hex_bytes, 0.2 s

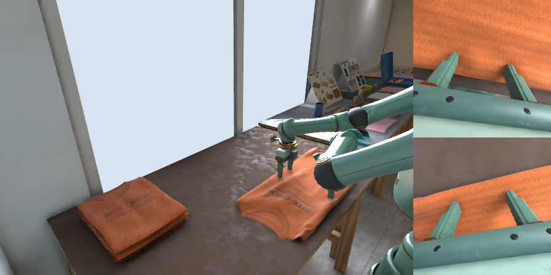R 332 610 1010, 0 100 1, 72 -1 69, 75. L 483 610 846, 0 100 0, 72 0 69, 75. Base. Camera 632, -2 39 92, 100 5 0

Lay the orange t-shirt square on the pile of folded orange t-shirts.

7FE80082A8008008005237F87FE82580080080051B800800800
